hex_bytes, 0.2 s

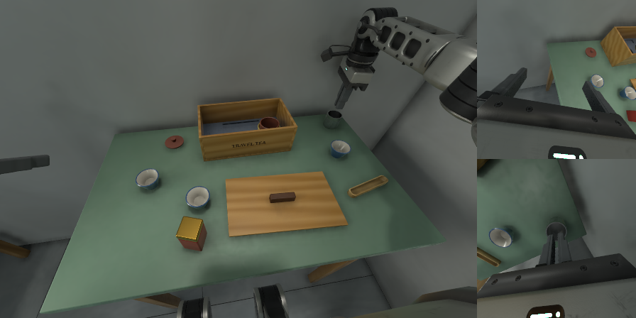R 319 331 523, 0 100 0, 11 0 99, 8. L -416 257 235, 18 64 75, 97 0 -23, 110. Base. Head -9 49. Camera 418, 0 75 66, 100 0 0

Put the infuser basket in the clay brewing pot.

7F9800875800800800EB5800800800800800800000800800800800800
